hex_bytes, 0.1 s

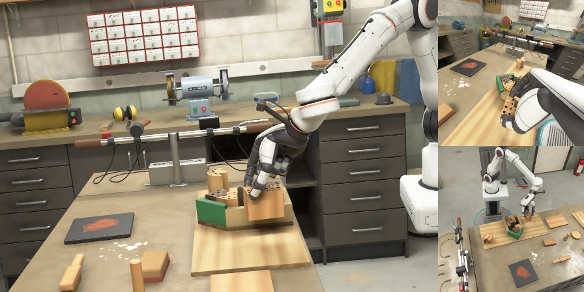R 40 438 1425, -46 88 -8, -15 0 99, 31, tips 21 30 176, 22 103 178, 9 62 92, -14 58 82, -30 58 75. Base. Camera 584, -2 22 97, 100 9 0

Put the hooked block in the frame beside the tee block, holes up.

84891378E7D180284CE1880080080080080080080080F7F37FA80C7F57FC8077F3800800800
